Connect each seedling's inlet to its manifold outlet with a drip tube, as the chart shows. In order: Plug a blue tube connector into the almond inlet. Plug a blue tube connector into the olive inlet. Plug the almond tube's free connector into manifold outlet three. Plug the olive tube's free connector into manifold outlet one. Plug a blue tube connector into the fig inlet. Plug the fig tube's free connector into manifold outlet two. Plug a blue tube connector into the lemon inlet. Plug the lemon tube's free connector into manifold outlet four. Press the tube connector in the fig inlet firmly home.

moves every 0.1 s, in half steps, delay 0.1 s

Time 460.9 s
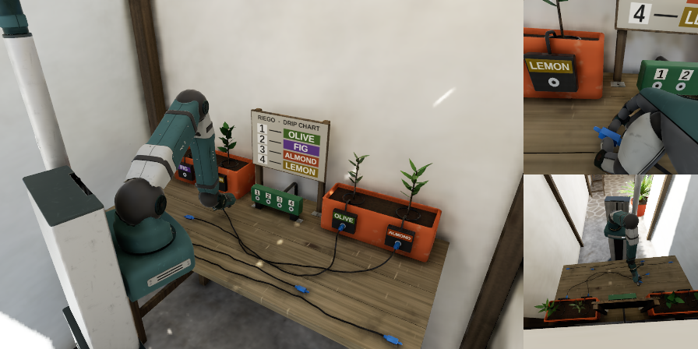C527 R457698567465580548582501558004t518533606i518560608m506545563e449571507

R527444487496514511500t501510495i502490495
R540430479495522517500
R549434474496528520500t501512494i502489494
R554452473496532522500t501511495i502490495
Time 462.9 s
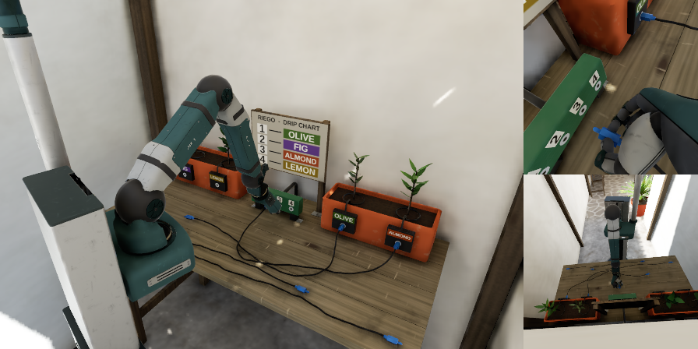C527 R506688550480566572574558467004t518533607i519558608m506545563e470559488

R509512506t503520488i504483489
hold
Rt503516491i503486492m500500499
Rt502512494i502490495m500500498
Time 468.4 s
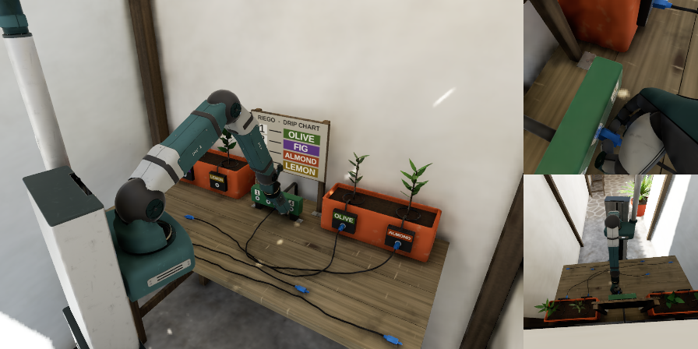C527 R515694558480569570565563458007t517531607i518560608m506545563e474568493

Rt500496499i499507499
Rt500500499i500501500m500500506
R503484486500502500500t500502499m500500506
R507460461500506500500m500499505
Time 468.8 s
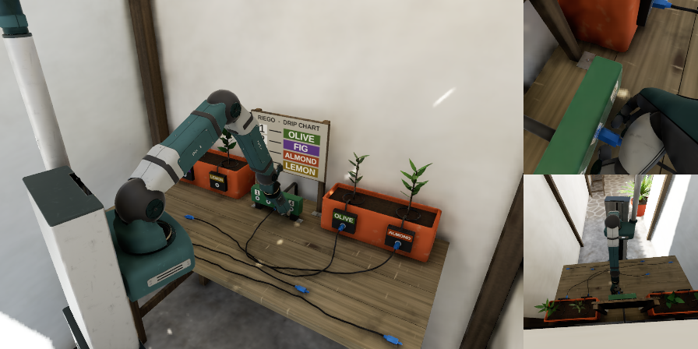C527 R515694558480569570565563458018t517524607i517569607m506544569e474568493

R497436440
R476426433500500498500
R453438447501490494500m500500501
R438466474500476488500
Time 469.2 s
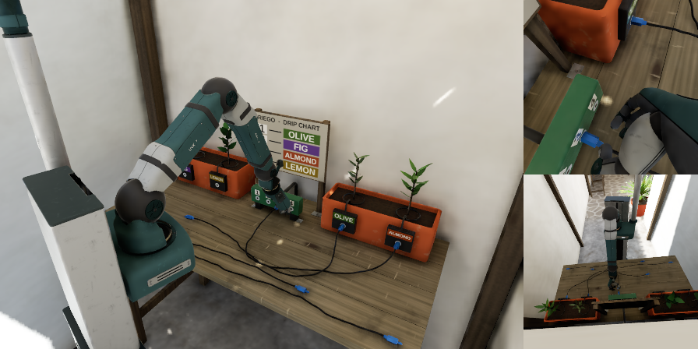C527 R514683548482569571565562456015t517525606i517568608m506543574e471556485

R431490498501466486500
R431502508501462484500
R433504510501462484500
R433504510501462482500
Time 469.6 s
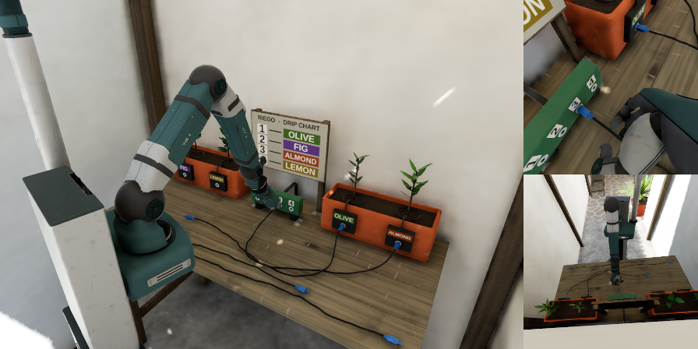C527 R501679545475570567578556471015t517526606i517568608m506543574e465550483

R435504510501464482500
R435506512503464482500
R435506512503464482500
R433506510501464482500
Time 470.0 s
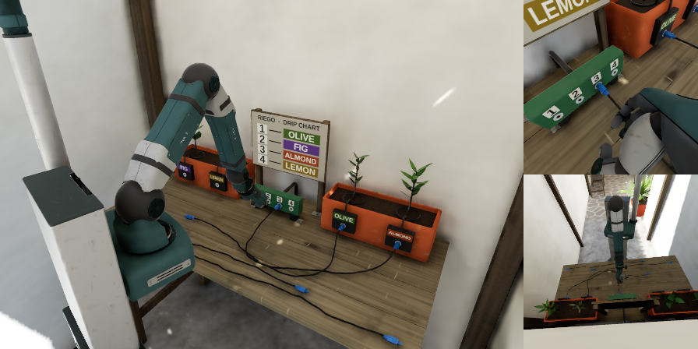C527 R488680546467573560589545494015t517526606i517568608m506543574e460549485

R435504510501464482500
R435504510503464482500
R433504510503464482500
R433504512503464482500
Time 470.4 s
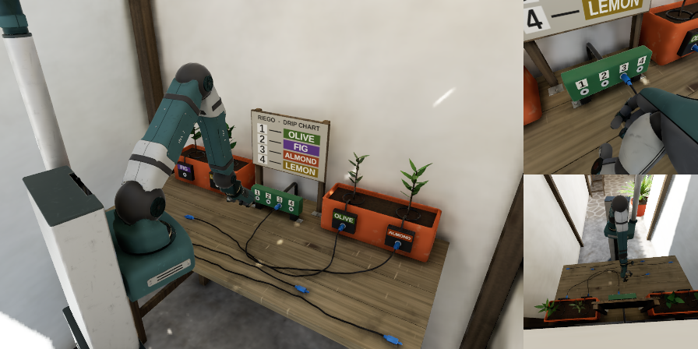C527 R473682548462578551593531521015t517526606i517568608m506543574e454550489

R435504510504464480500
R435504510504464480500
R433506510506464481500
R431508510506466481500
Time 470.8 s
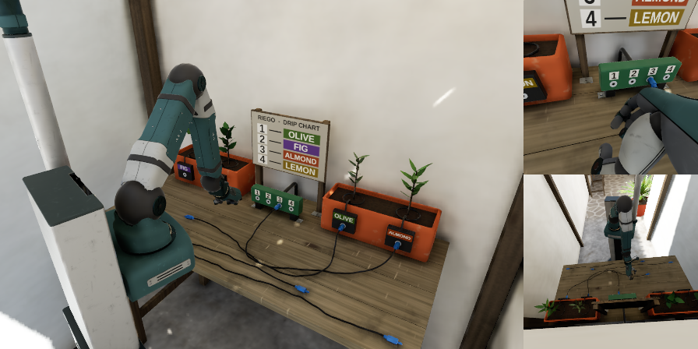C527 R460682550462582542587517545015t517526606i517568608m506543574e448551493

R431512510506466481500
R427518511505466483500
R421532510505466483500
R415550511505466485500
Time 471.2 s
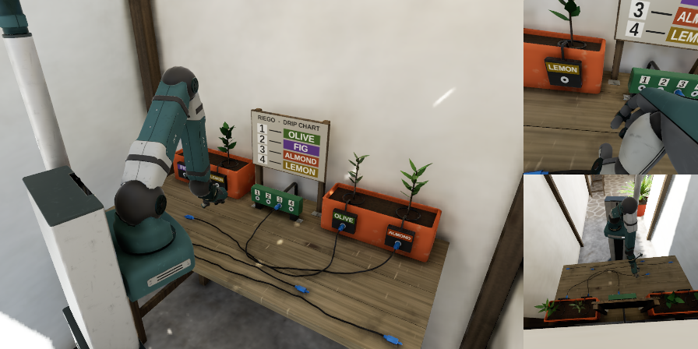C527 R446686551463586536575504566015t517526606i517568608m506543574e442555499

R421562512504470489500
R433564510503480494500
R455548504502488500500
R478524500
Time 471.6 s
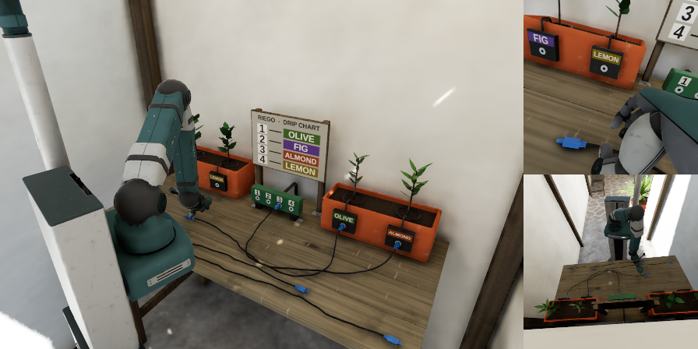C527 R433697553464588532562498578015t517526606i517568608m506543574e436565506

hold
R500500500500500500500
hold
R492502509500498500500
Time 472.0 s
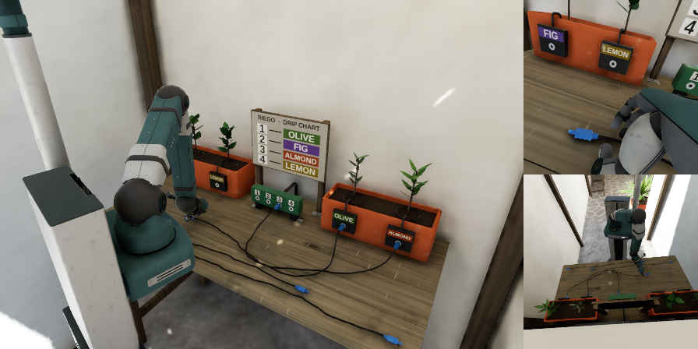C527 R430700553463587531561498579015t517526606i517568608m506543574e435568508

R482508523500496500500
R472520533500492500500
R469532537500492500500
R477536528500494500500
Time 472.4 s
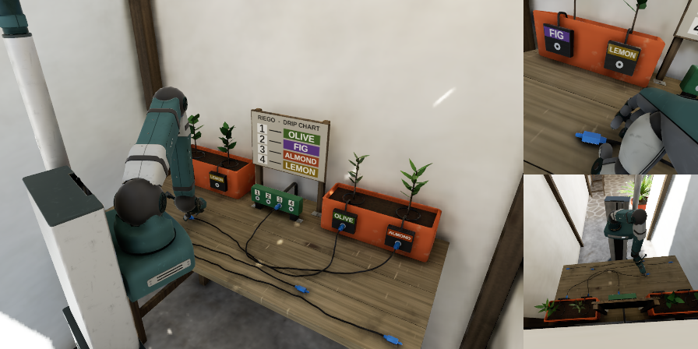C527 R427702557462587530558498581015t517526606i517568608m506543574e432570509

R489534514
R497526504
hold
R500506500t500505501i500495500
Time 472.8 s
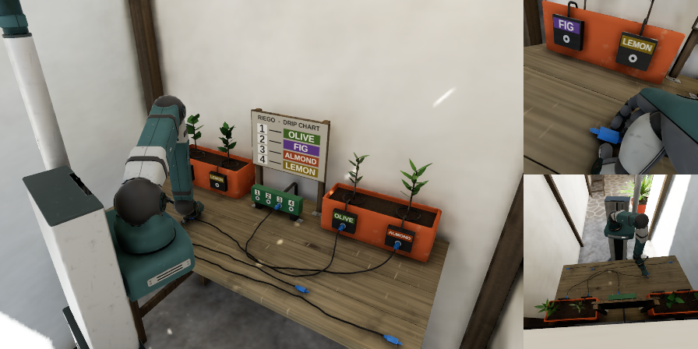C527 R424708561461587529556498583015t517526606i517568608m506543574e430577512

hold
Rt500504501i501495500
Ri501495500
Rt500502500i501495500
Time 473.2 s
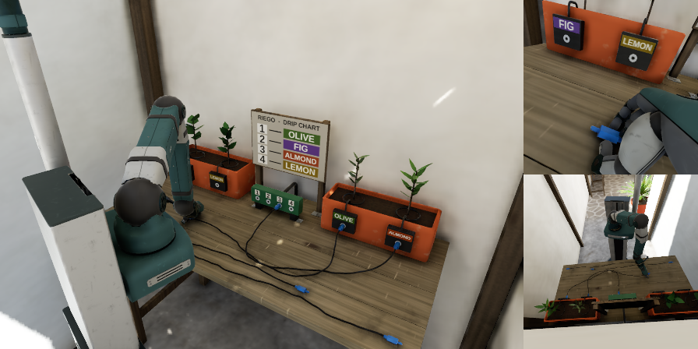C527 R424708561461587529556498583010t518529606i518564608m506543574e430577512

Rt499502500i500495500
Rt499503501i500499500
Rt499501500i500498499
Rt500504498i501495497m500500498
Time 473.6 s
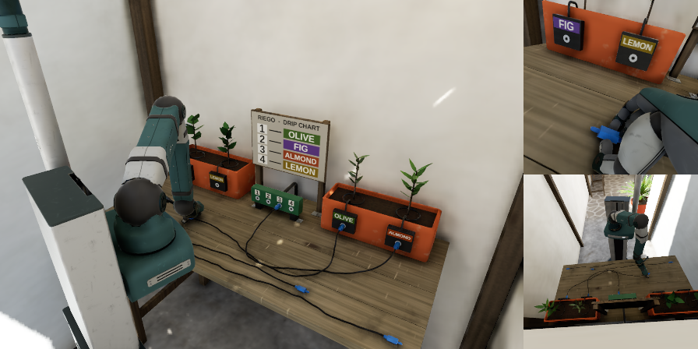C527 R424708561461587529556498583006t518530606i518560608m506543573e430577512

Rt500508496i502491495m500500497
R500504500t500508496i502490495m500500497
R500496500t500509497i502490496m500500497
R500488500m500500497
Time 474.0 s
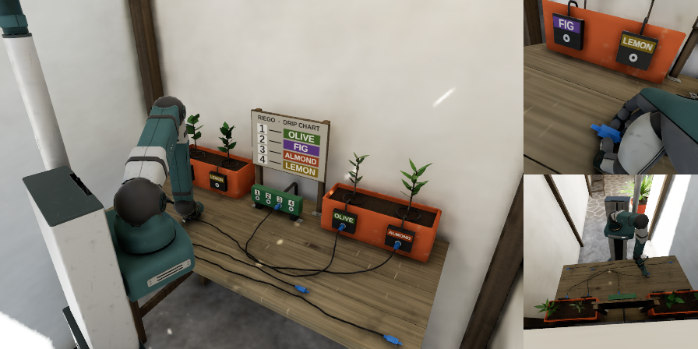C527 R424709561461587529556498583004t519532605i519559607m506543571e430577512

R500476500t500507498i501492497m500500497
R500466498t500504498i500495498m500500497
R500458498t500503498m500500497
R500458500i500495498m500500497
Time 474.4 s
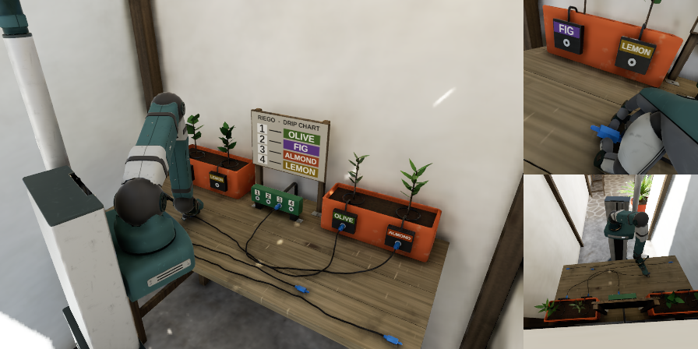C527 R424703561461587529556498583004t519533607i519559608m506544567e430571510

R500470502m500500497
R500488500m500501498
hold
hold
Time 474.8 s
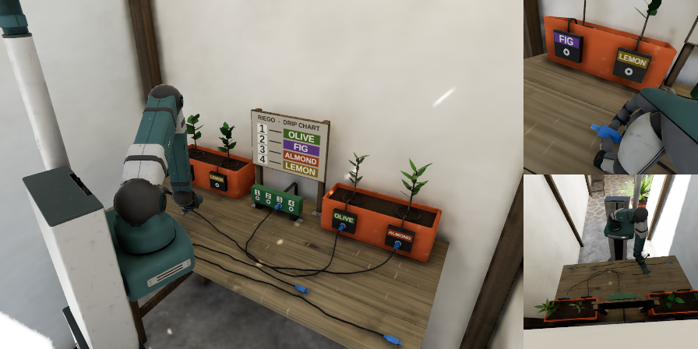C527 R424698561461587529556498583004t519533607i518559608m506544564e430567508

R516470499495510507500
R535440498489522514500t500506497i502492496
R545432496488530520500t500509495i502489494
R548446495488532520500
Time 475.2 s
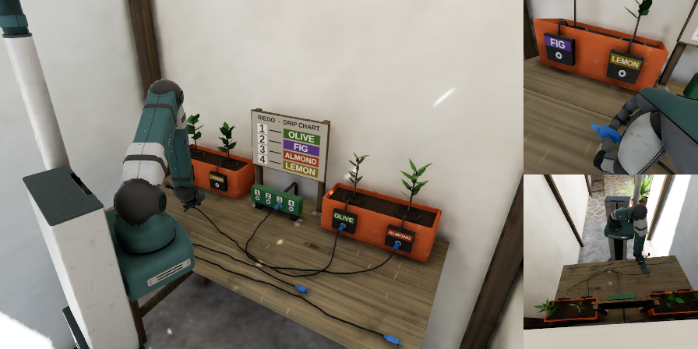C527 R428691561458586529564505577004t519533606i519559608m506544563e433558502

R547460496486532520500
R549468497486532520500m500501499
R550476495486534520500
R552484495488534520500i502490495
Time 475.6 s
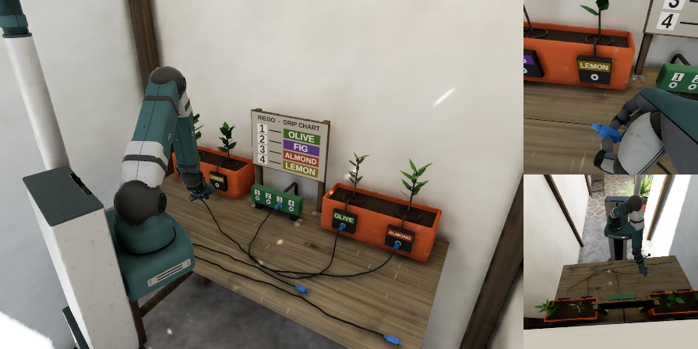C527 R437683560453582532578522559004t519533606i518558608m506545563e438551496

R549490497489534518500
R550494495489534518500
R552498495489534518500
R550500495489534518500
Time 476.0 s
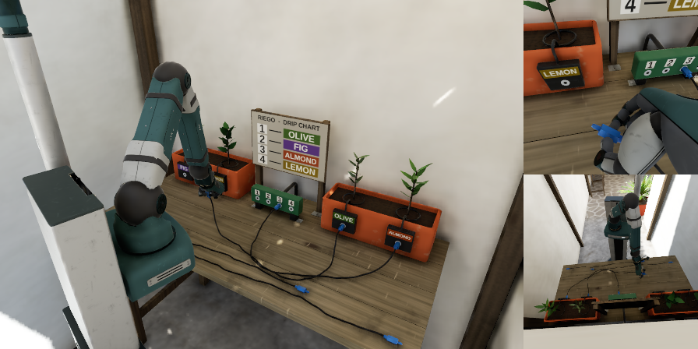C527 R446681559450579537585535539004t519533606i518558608m506545562e441549494

R550502495489534518500
R550500495489534516500
R550500493489534516500
R550500493489536516500
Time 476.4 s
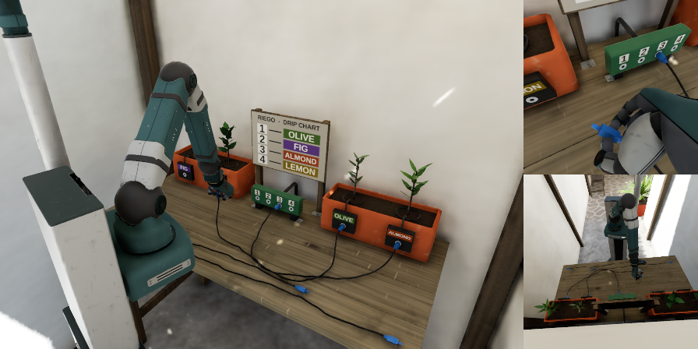C527 R455681559451576543586548514004t519533606i518558608m506545562e445549492

R550500493489536516500
R550500495489536514500t500510495
R550502495489536514500t500512493i502487493
R549502497489536514500t500510495i502489495
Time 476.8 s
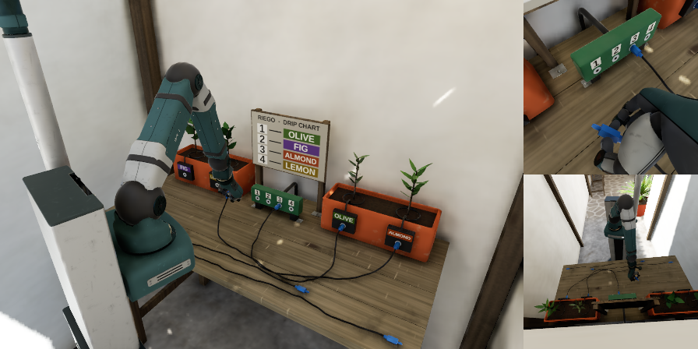C527 R466681558455574550580559485004t518533606i519558608m506545562e450550492

R551506499489536514500t500509495i500490495
R554514504490536512500t502510495i498489494
R558530515490536512500t502512493i501486492
R560544525490532510500t502514492i502484491
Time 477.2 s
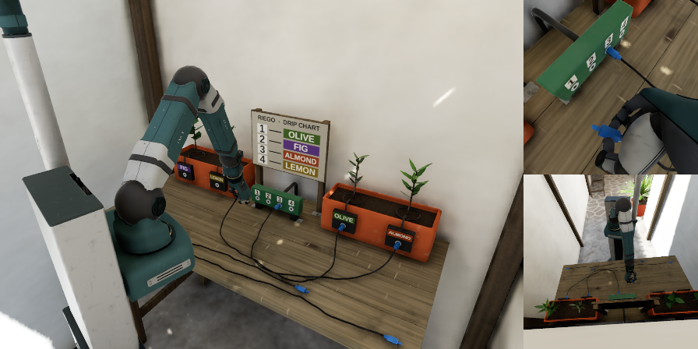C527 R477683559462574556567564461003t518534606i521558608m506545562e456555494

R549554531493520507500t502516490i500482488
R535550531497510504500t503518490i502481487
R519532520t502512493i502489491
Rt502516492i503485491
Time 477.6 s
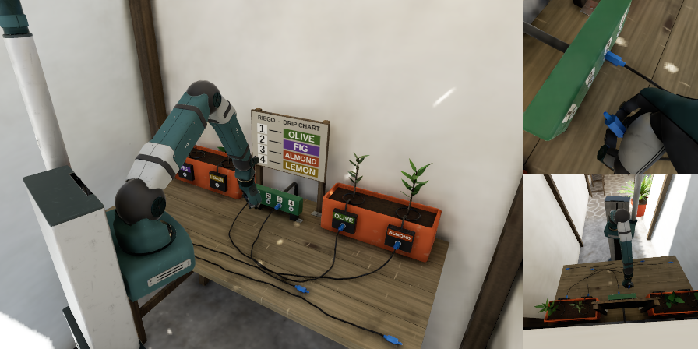C527 R485692564466575557558564450000t518540602i520550604m506546562e460564499

Rt502515492i503486491
Rt502511494i503488493
Rt502512493i503487492
Rt502513493
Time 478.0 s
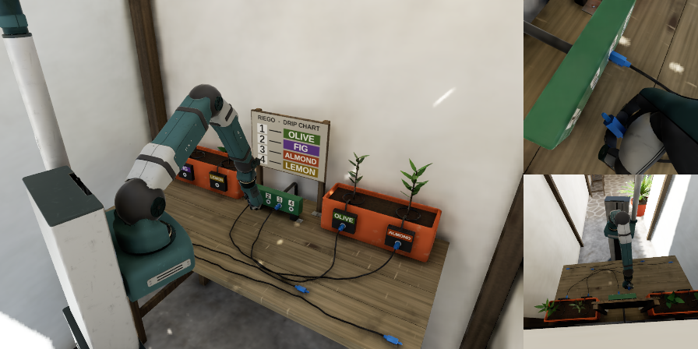C527 R486693565466575557558564450000t518540604i520550606m506546562e461566499

R496500499502496498500
R482504501507484493500i503487491
R469506500512472488500t501510495i502490494
R464508499513466486500t501509496i502492495
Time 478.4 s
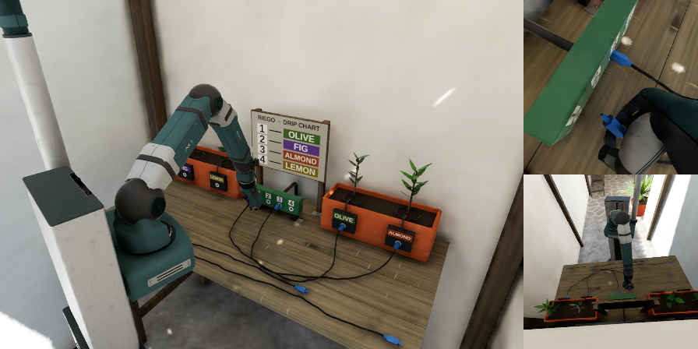C527 R485694565465574557561564454000t518540605i519550607m506545562e460565499

R464506499513466484500
R461508501513466484500t501510495i502491494
R461508503513466484500
R461508501513468482500t502512493i503489492
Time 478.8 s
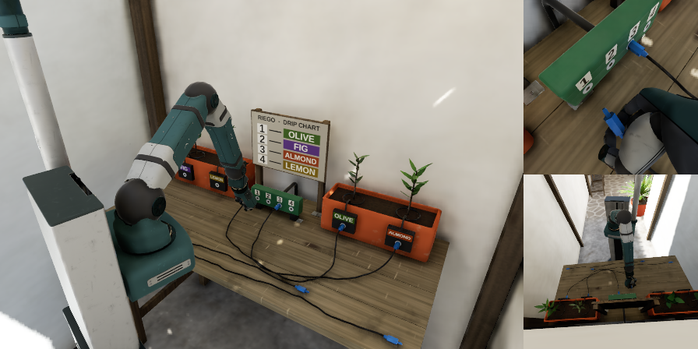C527 R477695565459573555576560477000t518541605i519550607m506545562e457564500

R463508501513468482500t502514491i503487490
R463508503513468482500t503516490i504485489
R462508505513468482500t503518488i504483487
R462508505514468480500t503520486i504482485
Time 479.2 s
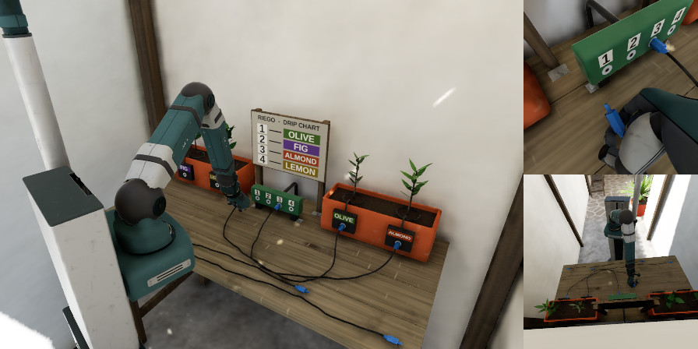C527 R468697566455573551587550505000t518541605i519550607m506545562e453565502

R462508505514468480500t503518488i504483487m500500499
R462508505514470480500t502514491i503488490m500501497
R462508505512470480500t501509494i502491493
R475506504509480485500t501504496i502496496
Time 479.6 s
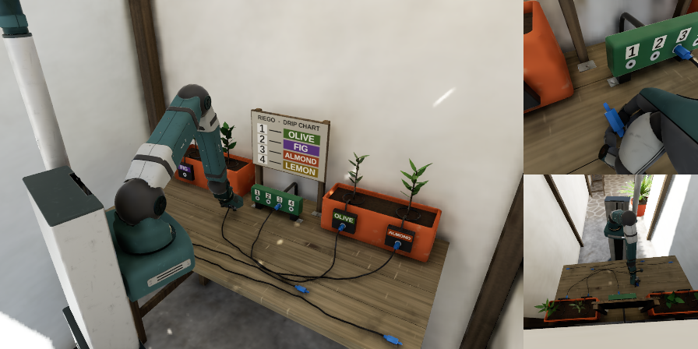C527 R462699567455575548589537526000t518541605i519550608m506546561e451567504

Rt501499499i501500499m500501498
Rt500498500i500501500m500499502
R500500500500500500500t500500499i499499499m500498505
Rt501510495i501490493m500498507
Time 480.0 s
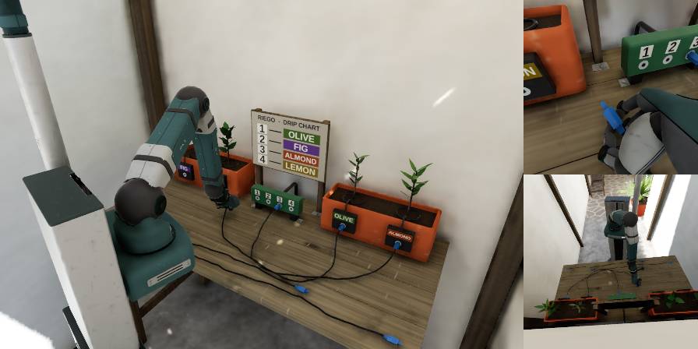C527 R459700567456576547589530535000t518539605i520551607m506546560e450568505

Rt502518489i503483487m500499505
Rt503520487i504481485m500500501
Rm500501499
R496504501503496496500m500501498
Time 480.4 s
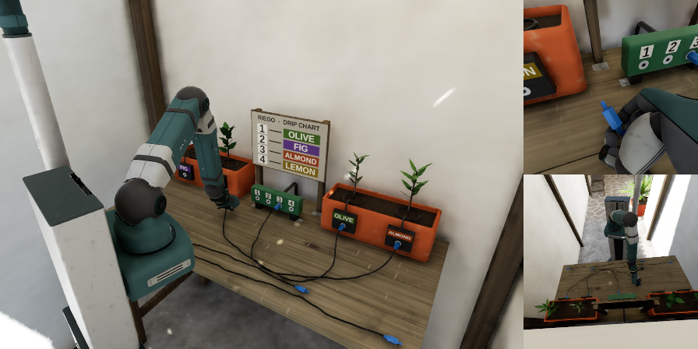C527 R459700567456576547589530535000t517541604i519550607m506544565e450568505

R486512501506486489500t504520487
R475520504509480483500i505481485m500500499
R471522505510476481500m500500499
R469522504511476482500t504520486i505480484
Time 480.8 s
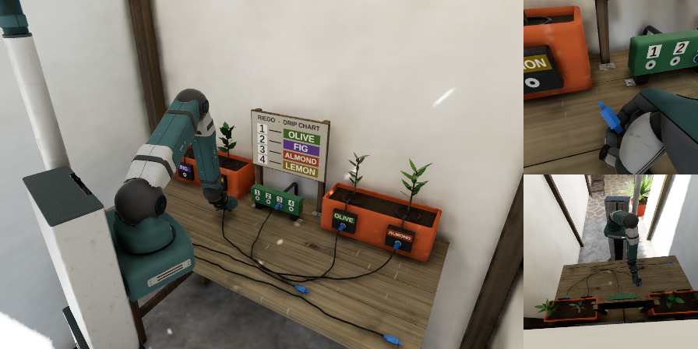C527 R456703568457578546587521545000t517541605i519550607m506545563e448573508

R469522504512476480500
R471522505511478482500
R475520506509482483500t504521485
R479514504506486487500t504519487i505483485m500500501
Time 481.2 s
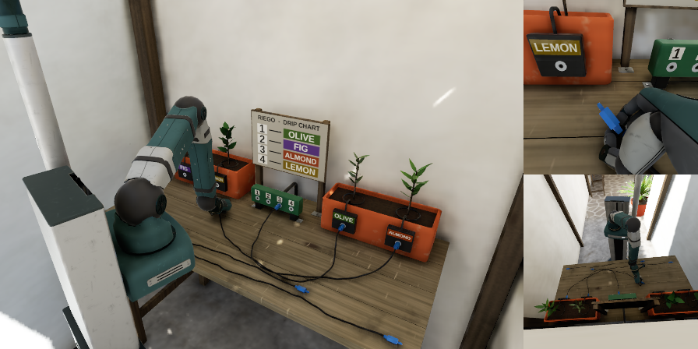C527 R451707568460580545581507559000t517541606i519550608m507545563e446578510

Rt502507495i502496494m500500503
Rt500491500i498514499m500497507
Rt499482501i497521500m500498509
Rt499483503m500499510
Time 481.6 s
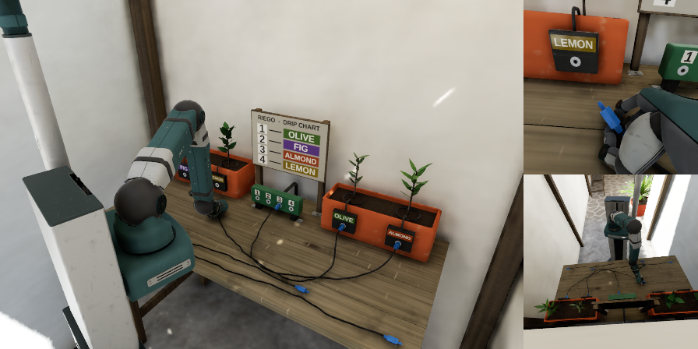C527 R448708569462581545577501564000t518539604i522555606m507543567e445580512

Rt499488501i495513500m499501509
Rt500491501i497507500m499502507
Rt499492500i497505500
Ri498504500
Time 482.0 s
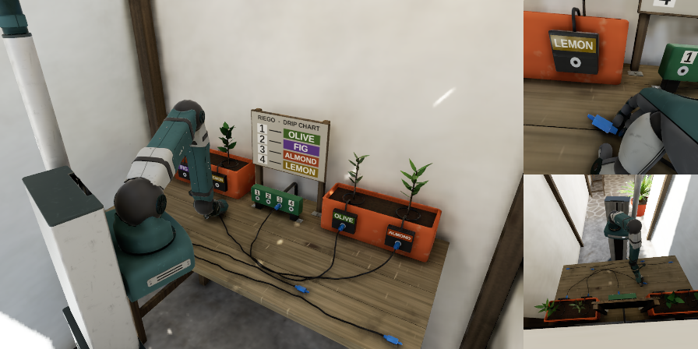C527 R448708569462581545577501564019t517524606i517572607m506543576e445580512

Rt499497500m501500500
Rt500507499i500494499m500500497
Rt501516496i502486496
Rt502524492i504479491m500499497
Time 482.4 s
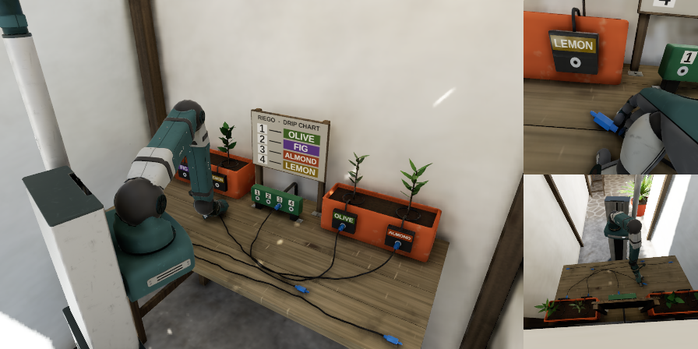C527 R448708569462581545577501564025t517519606i516574607m506544576e445580512

Ri503483493m500500497
Rt499490502i498509504m500500501
Rt499483505i497515507m500500502
Rt498480506i497517506
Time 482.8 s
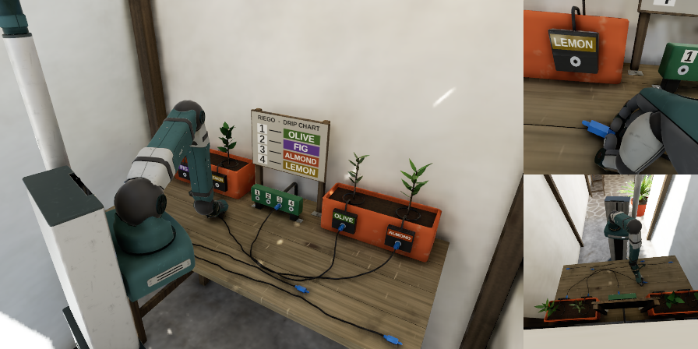C527 R448708569462581545577501564005t518533603i518563605m506544573e445580512

Rt500491503i499507502
R500504500500500500500t500499500i499503501
Rt500503500
R497502504502500500500
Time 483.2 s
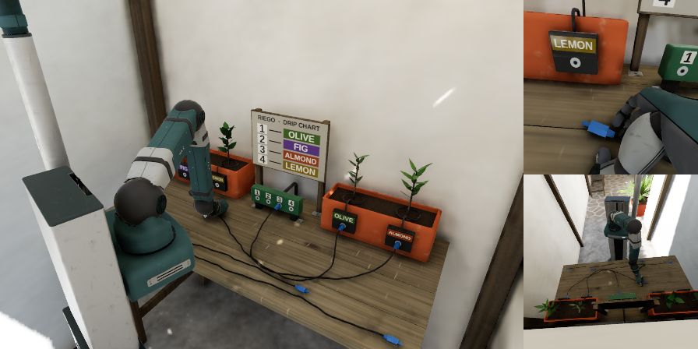C527 R448708569462581545577501564023t517520607i517572607m506543575e445580512

R494500509
R489500516504498501500t500502500
R489502518504498499500i500500501
R492502513504498499500
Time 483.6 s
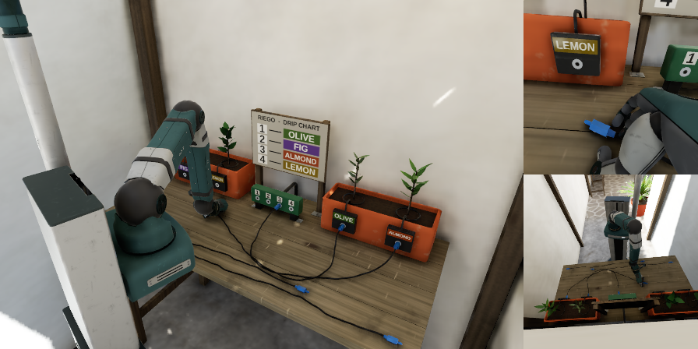C527 R447708571462580547577499564020t517523607i516573608m506543575e444581512

Rt500499500
Ri500500501
R498502502t500503500i500495500
Rt500504500
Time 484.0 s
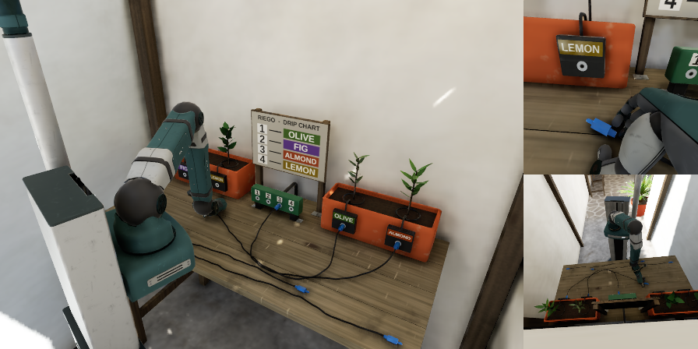C527 R446708572462579547576498565020t517523606i517572608m506543575e443582512

Ri501494499
Rt500503500i501495499
Ri501495500
Ri501495500
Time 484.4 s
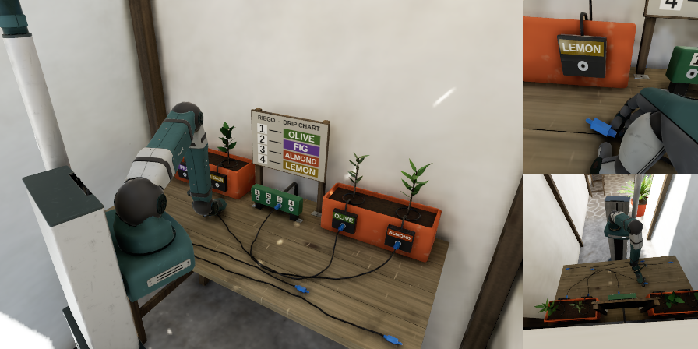C527 R446708572462579547576498565014t518527606i517566608m506543575e443582512

Rt499502500i500495500
Rt500503500i499500500
R502500500t500504500
Rt500504500i500502500
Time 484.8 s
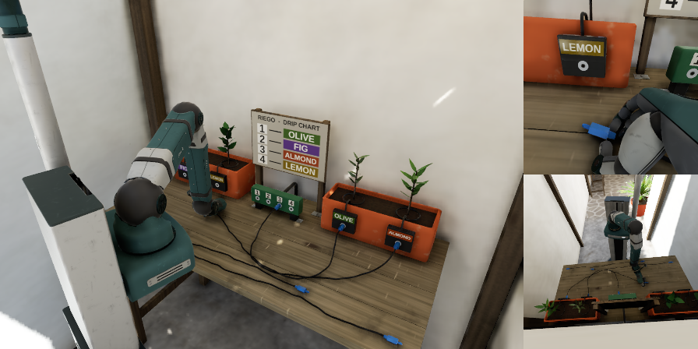C527 R446708572462579547576498565009t518529606i518562608m506543574e443582512

Rt500504500
Rt500504500
hold
Rt500501499i501496499m500500499
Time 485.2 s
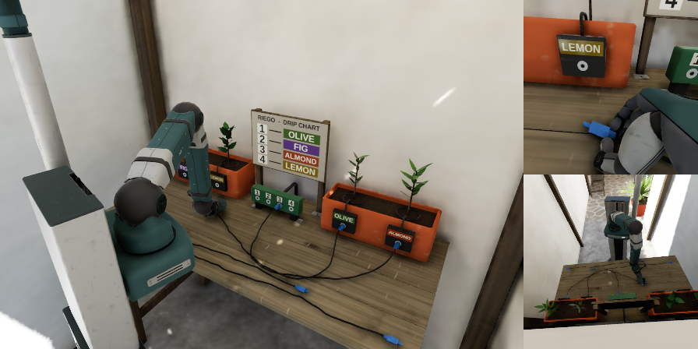C527 R446708572462579547576498565005t518534606i518564608m506543574e443582512

Rt500504498i501493497m500500497
Rt500504497i501492496
Rt500502499i500496499m500500497
R500494500m500500497
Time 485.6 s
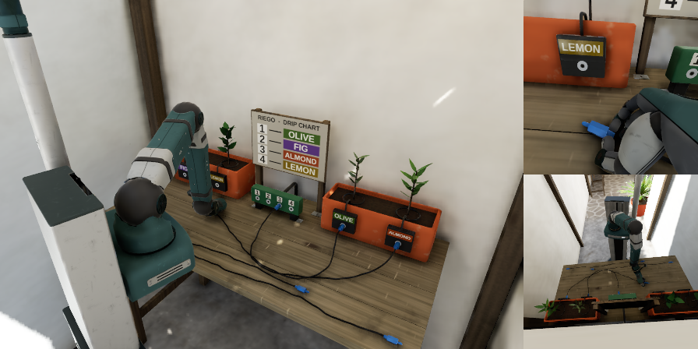C527 R446708572462579547576498565000t518536605i519559606m506543572e443582512

R500486500t500502500m500500497
R500476500t500503499i500497499m500500497
R500468500m500500497
R500460500t500504499m500500497
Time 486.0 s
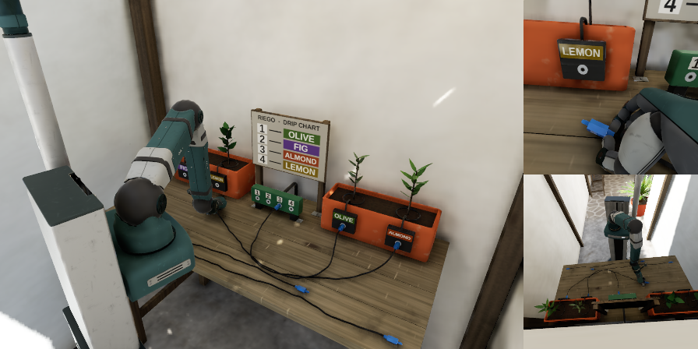C527 R446706572462579547576498565000t518536605i518558607m506543569e443580512

R500456500i500497499m500500497
R500468500t500503499m500500497
hold
Rm500501498
